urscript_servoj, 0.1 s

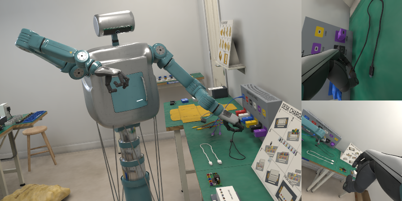R joints -22 130 27 133 77 -14 43, 424 -150 1171, 18 19 -97, 68 68 26, 18, tips 17 24 106, 17 70 108, 7 44 74. L joints 25 34 -33 89 -6 -85 42, 482 412 847, -20 45 -87, -91 -41 0, 4, tips 17 -33 107, 18 -59 108, 6 -45 63. Torso joints 378. Base. Camera 1900 -671 1424, -90 40 -20, 43 89 -15
servoj([-0.3919, 2.2763, 0.4715, 2.3128, 1.3419, -0.2372, 0.7500]) # right
rq_move(208) # right
set_thumb([0.017, 0.024, 0.106]) # right
set_index([0.017, 0.070, 0.108]) # right
set_middle([0.007, 0.044, 0.074]) # right
servoj([0.4415, 0.6015, -0.5736, 1.5525, -0.1117, -1.4879, 0.7370]) # left
rq_move(243) # left
set_thumb([0.017, -0.033, 0.107]) # left
set_index([0.018, -0.059, 0.108]) # left
set_middle([0.006, -0.045, 0.063]) # left
set_torso([0.378])
set_base([0.000, 0.000, 0.0000])

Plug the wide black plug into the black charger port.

rq_move(206) # right
set_thumb([0.016, 0.024, 0.106]) # right
servoj([0.4302, 0.6644, -0.5992, 1.6291, -0.0460, -1.3627, 0.6071]) # left
rq_move(255) # left
set_thumb([0.018, -0.041, 0.102]) # left
set_index([0.019, -0.051, 0.104]) # left
set_middle([0.006, -0.044, 0.063]) # left
set_base([0.000, 0.000, -0.0002])
